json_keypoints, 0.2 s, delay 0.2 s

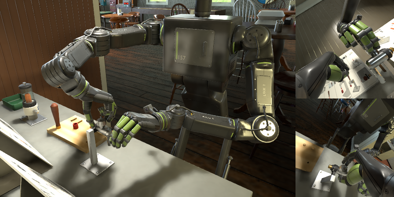R 517 -132 1016, -1 2 -100, -97 26 2, 38, tips 15 20 125, 24 73 125, 6 73 125, -10 40 66, -21 39 59. L 565 -33 999, 81 -28 -51, -48 17 -86, 0, tips 15 -41 124, 21 -51 125, 4 -50 125, -12 -51 122, -28 -53 109. Base. Camera 979 357 1393, -76 -50 -42, -54 84 -2
{"right": {"points": [518.5, -133.5, 1136.3, 545.2, -139.1, 1015.8, 488.7, -124.1, 1016.8], "thumb": [15.3, 19.8, 124.6], "index": [23.8, 73.3, 125.2], "middle": [6.5, 73.2, 125.2], "ring": [-9.9, 40.2, 65.6], "little": [-21.1, 39.3, 59.4]}, "left": {"points": [467.0, 1.4, 1060.5, 559.8, -31.0, 990.8, 569.3, -34.4, 1008.1], "thumb": [15.0, -40.9, 123.7], "index": [21.2, -51.1, 125.3], "middle": [4.3, -49.9, 124.7], "ring": [-12.3, -50.8, 121.7], "little": [-28.0, -53.1, 109.0]}, "base": [0.0, 0.0, 0.000]}

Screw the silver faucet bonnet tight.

{"right": {"points": [518.6, -129.5, 1137.5, 544.8, -120.6, 1017.5, 491.9, -139.2, 1017.6], "thumb": [15.3, 22.3, 124.6], "index": [23.8, 71.3, 125.2], "middle": [6.5, 70.7, 125.1], "ring": [-10.0, 40.1, 65.7], "little": [-20.8, 39.3, 59.5]}, "left": {"points": [466.5, 1.4, 1060.9, 559.3, -31.0, 991.3, 568.8, -34.4, 1008.5], "thumb": [15.7, -44.0, 122.7], "index": [20.8, -48.1, 124.7], "middle": [4.4, -49.8, 125.1], "ring": [-12.3, -51.1, 121.7], "little": [-27.9, -53.3, 109.0]}, "base": [0.0, 0.1, 0.001]}
